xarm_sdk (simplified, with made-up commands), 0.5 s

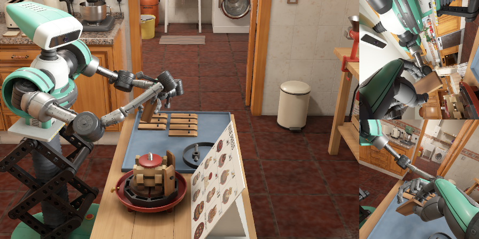R 495 -21 269, -36 22 -91, -9 96 26, 6, tips 15 34 124, 23 56 125, 7 56 125, -9 40 58, -21 39 53. L 467 10 206, 8 -97 -22, 94 14 -30, 46, tips 15 -16 125, 24 -77 126, 6 -77 126, -10 -43 56, -22 -42 51. Base. Camera 900 -1619 1030, -16 87 -46, 98 18 0
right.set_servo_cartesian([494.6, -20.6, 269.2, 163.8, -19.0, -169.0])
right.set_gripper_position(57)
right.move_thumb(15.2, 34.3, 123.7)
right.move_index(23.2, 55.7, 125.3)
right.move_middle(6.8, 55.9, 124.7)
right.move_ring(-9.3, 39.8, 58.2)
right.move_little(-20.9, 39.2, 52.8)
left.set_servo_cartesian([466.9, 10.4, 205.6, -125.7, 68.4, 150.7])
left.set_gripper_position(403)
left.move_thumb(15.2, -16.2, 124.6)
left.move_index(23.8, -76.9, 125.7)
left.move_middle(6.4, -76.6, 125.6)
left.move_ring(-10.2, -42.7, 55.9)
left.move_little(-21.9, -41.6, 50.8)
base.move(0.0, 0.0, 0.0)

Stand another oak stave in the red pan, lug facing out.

right.set_servo_cartesian([494.6, -20.2, 269.5, 163.7, -18.9, -169.0])
right.set_gripper_position(0)
right.move_thumb(17.2, 53.9, 116.8)
right.move_index(21.2, 45.1, 121.0)
right.move_middle(5.5, 47.4, 120.7)
right.move_ring(-10.0, 41.7, 56.2)
right.move_little(-21.3, 41.2, 50.9)
left.set_servo_cartesian([499.6, 89.7, 190.4, -150.1, 56.5, 144.6])
left.set_gripper_position(457)
left.move_thumb(15.2, -12.9, 124.6)
left.move_index(23.8, -78.7, 125.7)
left.move_middle(6.4, -80.0, 125.6)
left.move_ring(-10.0, -40.1, 62.6)
left.move_little(-21.1, -39.7, 55.8)
base.move(0.0, 0.2, 0.0)
